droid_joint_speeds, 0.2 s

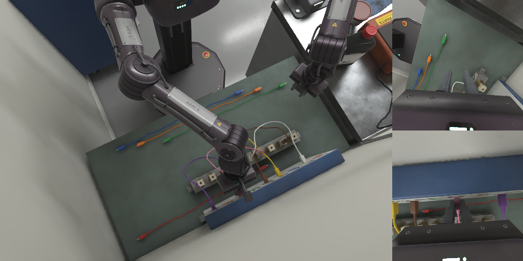R joints 103 10 -120 50 -57 10 -43, 740 -125 183, 42 0 -91, 0 -100 0, 12. L joints 114 41 -120 94 -75 17 71, 521 236 178, 0 0 -100, 94 35 0, 26. Torso joints 736. Base. Camera 684 -252 1143, -19 9 -98, 44 90 0

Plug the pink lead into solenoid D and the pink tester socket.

[0.00, 0.00, 0.00, 0.01, 0.00, 0.00, 0.00, 0.77, 0.00, 0.00, 0.00, 0.01, 0.00, 0.00, 0.00, 0.77, 0.000, 0.000, 0.000, 0.00]
